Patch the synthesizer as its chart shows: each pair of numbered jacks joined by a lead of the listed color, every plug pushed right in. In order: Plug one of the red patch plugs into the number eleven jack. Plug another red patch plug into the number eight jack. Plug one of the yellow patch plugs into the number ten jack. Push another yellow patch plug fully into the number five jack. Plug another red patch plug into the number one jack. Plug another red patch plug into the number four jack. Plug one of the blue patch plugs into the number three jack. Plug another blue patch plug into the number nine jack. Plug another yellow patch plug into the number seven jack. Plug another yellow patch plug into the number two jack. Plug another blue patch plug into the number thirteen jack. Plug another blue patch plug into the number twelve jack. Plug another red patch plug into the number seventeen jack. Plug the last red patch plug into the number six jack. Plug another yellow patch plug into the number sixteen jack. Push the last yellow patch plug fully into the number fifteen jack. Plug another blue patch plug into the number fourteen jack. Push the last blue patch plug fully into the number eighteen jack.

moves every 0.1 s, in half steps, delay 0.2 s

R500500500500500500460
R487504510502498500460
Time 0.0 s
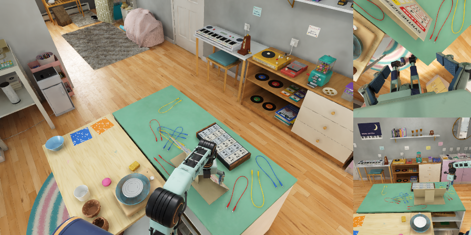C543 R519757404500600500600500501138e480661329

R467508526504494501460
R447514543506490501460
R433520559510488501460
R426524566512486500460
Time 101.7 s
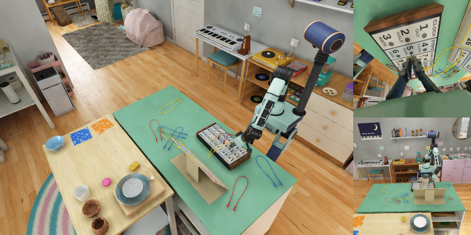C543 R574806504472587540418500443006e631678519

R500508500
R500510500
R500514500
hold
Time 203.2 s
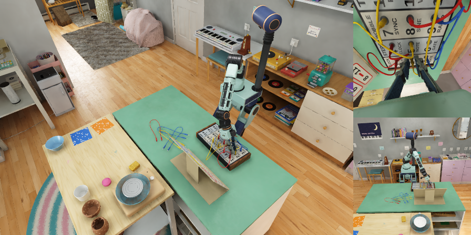C543 R575812499529591471570500571018e579689580

R493460507500498500500
R485436510502490504500
R477422511507478507500
R467420510509470511500
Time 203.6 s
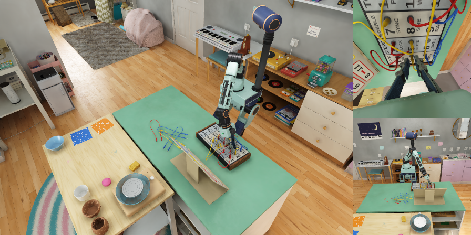C543 R574806500530591471569500572018e579687582

R453424508510466513500
R444432507508464513500
R437440508508464513500
R431450509508466513500
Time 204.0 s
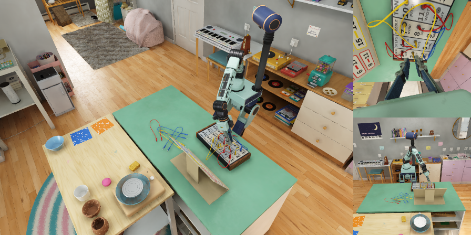C543 R566789502527595483551501586018e581683585

R425460510506466515500
R421472510504466516500
R417480513504464516500
R415490513502464516500
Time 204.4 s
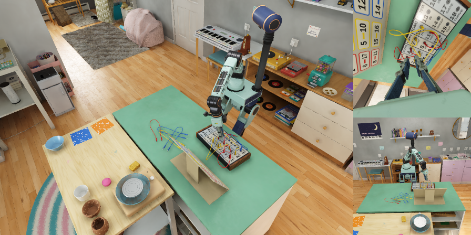C543 R550779505519598494528500596019e578686584

R415496513502466516500
R415498513500466516500
R417500513498466516500
R417498513498466514500
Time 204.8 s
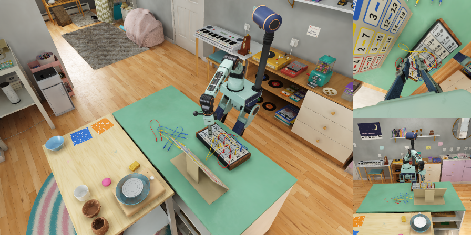C543 R532776508509600500501500600019e572690582

R417498513496466517500
R417500515496466517500
R419498517494466515500
R417498515494466515500
